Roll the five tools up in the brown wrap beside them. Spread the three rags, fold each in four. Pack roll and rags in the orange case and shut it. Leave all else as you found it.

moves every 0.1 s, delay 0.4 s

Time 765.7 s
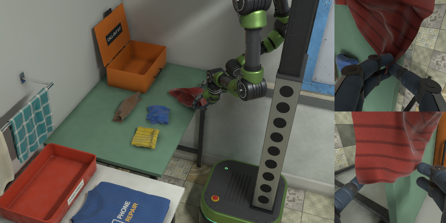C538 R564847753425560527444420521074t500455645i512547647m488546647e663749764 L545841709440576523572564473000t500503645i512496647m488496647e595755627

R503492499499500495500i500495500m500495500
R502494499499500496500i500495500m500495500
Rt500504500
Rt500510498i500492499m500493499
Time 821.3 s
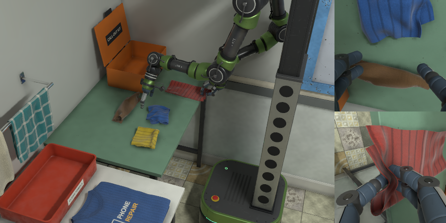C538 R558844746440577522428436527000t500491647i512505648m488506648e655753759 L478823700485597520466514407079t500549645i512452646m488453647e566754661

R501494499m500482491
R500489500500500501500
R500485500
R500484500501500502500
R500482500
R501481500
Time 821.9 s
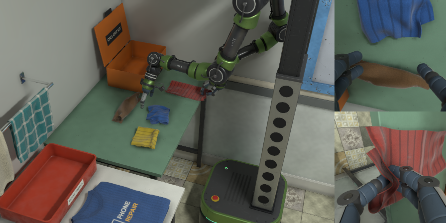C538 R559843746440577522428436527000t500493646i512505647m488506647e655753760 L478823700485597520466514407079t500549645i512452646m488453647e566754661

R501480500501500501500
R500479499501500502500
R501479499
R501478499500500502500
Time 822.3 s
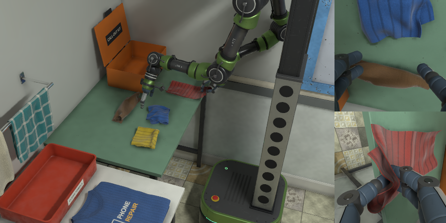C538 R558838746439576523429435526000t500493646i512505647m488506647e657752760 L478823700485597520466514407079t500549645i512452646m488453647e566754661

R502478499500500502500
R502477499
R503477499501500502500
R503476499
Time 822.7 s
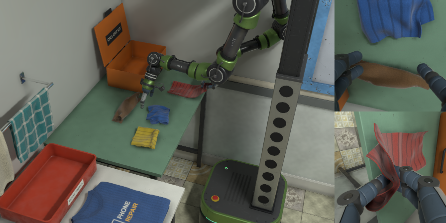C538 R558831746437574523430433526000t500493646i512505647m488506647e660751762 L478823700485597520466514407079t500549645i512452646m488453647e566754661

R503476499501500502500
R503476499
R503476499
R503476498501500502500
